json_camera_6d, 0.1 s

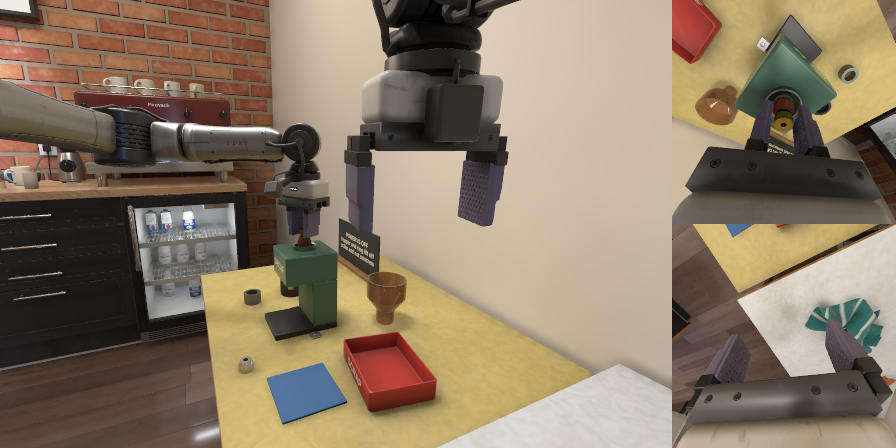R 71 -12 276, -1 97 26, 98 -5 20, 94. L -66 11 673, -1 97 24, -81 -14 57, 28. Camera 375, 1 -97 -23
{"right": {"position": [0.071, -0.012, 0.276], "rotation": [-0.203, -0.256, 0.945, 0.979, -0.047, 0.197], "gripper": 0.094}, "left": {"position": [-0.066, 0.011, 0.673], "rotation": [-0.586, 0.188, -0.788, -0.811, -0.145, 0.567], "gripper": 0.028}}

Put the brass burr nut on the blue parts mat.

{"right": {"position": [0.071, -0.012, 0.276], "rotation": [-0.203, -0.256, 0.945, 0.979, -0.047, 0.197], "gripper": 0.094}, "left": {"position": [-0.066, 0.011, 0.673], "rotation": [-0.583, 0.189, -0.790, -0.812, -0.144, 0.565], "gripper": 0.000}}
